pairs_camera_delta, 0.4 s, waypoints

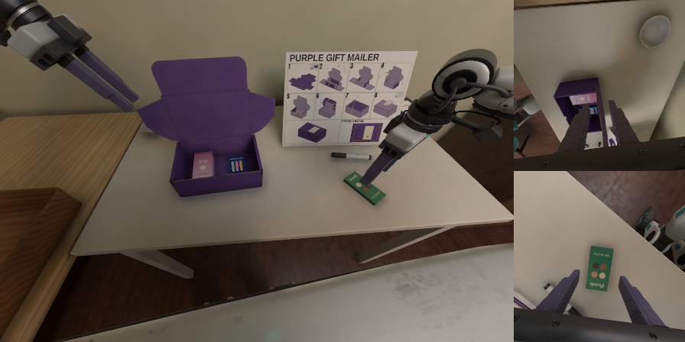R 330 6 477, 1 62 79, -82 45 -35, 77. L -323 -177 431, 45 52 73, -15 -76 64, 36. Base. Camera 1236, 0 -62 -78

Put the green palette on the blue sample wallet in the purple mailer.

R: position x=+3 y=+41 z=+50 rotation rx=+0.0 ry=+0.0 rz=-0.1 | L: rotation rx=+0.0 ry=+0.0 rz=+0.1 | base forward=+0 left=+0 turn_left=+0.0
